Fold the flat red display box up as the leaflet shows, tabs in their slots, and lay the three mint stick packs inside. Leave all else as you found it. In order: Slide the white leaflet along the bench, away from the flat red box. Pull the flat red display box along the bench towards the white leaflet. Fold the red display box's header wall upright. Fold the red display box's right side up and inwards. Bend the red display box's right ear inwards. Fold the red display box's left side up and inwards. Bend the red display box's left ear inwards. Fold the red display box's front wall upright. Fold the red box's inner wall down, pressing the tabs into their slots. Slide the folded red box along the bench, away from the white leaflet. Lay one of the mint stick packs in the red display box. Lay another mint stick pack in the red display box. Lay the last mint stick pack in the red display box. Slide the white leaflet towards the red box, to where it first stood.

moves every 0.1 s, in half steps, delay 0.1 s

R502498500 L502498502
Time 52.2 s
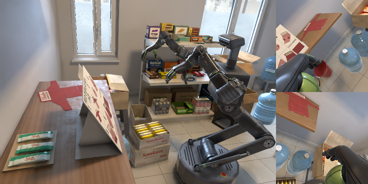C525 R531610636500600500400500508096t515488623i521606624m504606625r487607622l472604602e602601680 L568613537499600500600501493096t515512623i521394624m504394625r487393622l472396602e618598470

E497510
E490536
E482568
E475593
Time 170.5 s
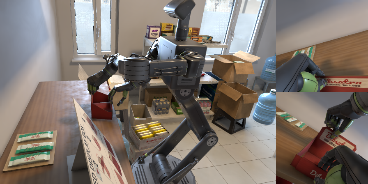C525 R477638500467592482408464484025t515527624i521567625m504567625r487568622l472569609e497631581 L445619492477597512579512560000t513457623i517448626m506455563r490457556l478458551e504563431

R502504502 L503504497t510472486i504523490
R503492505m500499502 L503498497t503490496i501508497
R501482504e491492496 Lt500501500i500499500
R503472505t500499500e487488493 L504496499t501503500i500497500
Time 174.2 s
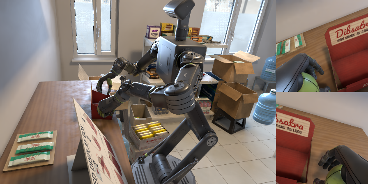C525 R455642536501594466400500499031t515524624i521570625m504570625r487571622l473573609e506626618 L467641470491594533597500525019t515476624i515429625m506456574r490460566l478461560e541577401

R508508473 L496508528
R507504477 L499504524
R506502481 L500500520
R503498484 L498498516t501500500
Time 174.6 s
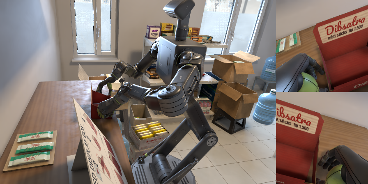C525 R457645530501594466400500499030t514524624i521570625m504570625r487570622l473573609e506629614 L466644475491594533597500525019t514476624i515429625m506456574r490460566l478461560e536581404

R505498485t503499500 L498498518500500500500
R505500485t506499501 L498500518t504499500
Rt507499501 Lt503495499i500504499m500500499r500500499l500500499
L501498506t502490498i501509498m500500497r500500497l501500497
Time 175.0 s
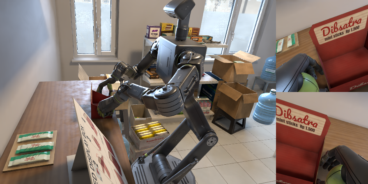C525 R457645527501594466400500498031t514524624i521570625m504570625r487571622l473573609e506630610 L465644479491594533597500525018t514476624i515429625m506456574r490460566l479461560e534582405

R499496506 L500498510
R493496513 L495498515m500500497r500500497l501499497
R485498523 L486498526t503500500i500501500m500500497r500500497l501499497
R477500532498498500500 L480498536500498500500t502503501i499499501m500500497e460502524
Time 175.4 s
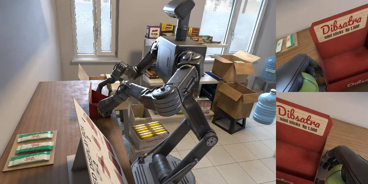C525 R456645528500594466400500499031t515524625i521570625m504570625r487571622l473573609e506630611 L465645480491594533597500525006t513468622i516437623m507456571r490460563l479461557e532582406

R470500543 L471498547t502504501i499497501m500500497r500499498l500499498e450502532
R464498549i500500501 L466496554500498500500t502505501i499496501e443506543
R461498557500498500500 L462496559500498500500m500500501r500499501l500500501e442510549
R456498560t504499500 L459498563500498500500t503504501i500497501m500500502r500500502e440512556
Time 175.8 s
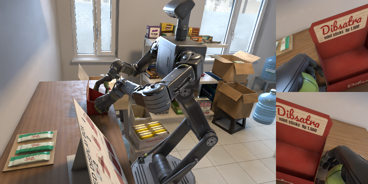C525 R450645536501594466400500498031t515524625i521570625m504570625r487571622l473573609e506626619 L459645489491594533596500526010t513470623i515435624m507456567r490459560l479460554e522583413

R453498563500498500500 L459498567500498500500m500500503r500500503l500501502e441510561
R453496563i500500499 L458498569500498502500m500500503l500501502e445510564
R454496561500498502500t503500500 L457498566500496502500i500499500r500500502e448508566
R456498560 L459498565t502502501l500500502
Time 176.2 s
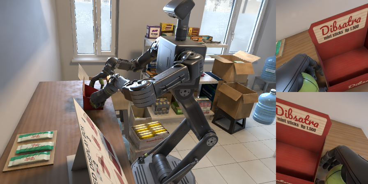C525 R439645550502594466400501496031t515523624i521570626m504570625r487571622l473573609e507619628 L449645502491594532596500528014t513473623i515432625m507456570r490459563l479461556e510585425

R459498556500498500500 L462498561m500500501r500500501
R462498549498498500500 L465498556502498500500
R469498540 L469498546m500500501r500500501
R474496533 L475498538500498502500i500499500
